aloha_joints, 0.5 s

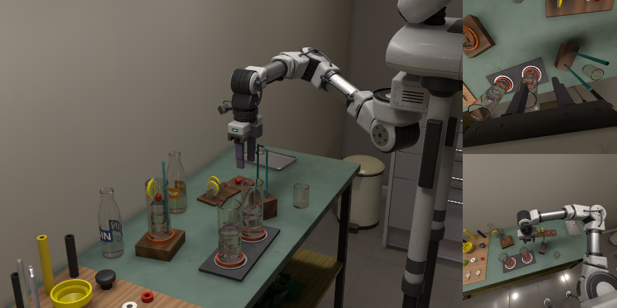R joints 31 109 -77 116 -67 92 91, 591 217 1061, -1 1 -100, -5 -100 -1, 48. Torso joints 652. Base. Camera -78 1536 1701, 44 -81 -39, -88 -47 -1
[0.535, 1.894, -1.350, 2.030, -1.173, 1.608, 1.594, 0.44, 0.652, 0.000, 0.000, 0.000]

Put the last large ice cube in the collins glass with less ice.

[0.743, 1.837, -1.354, 1.920, -1.241, 1.666, 1.375, 0.44, 0.653, 0.000, 0.000, 0.000]
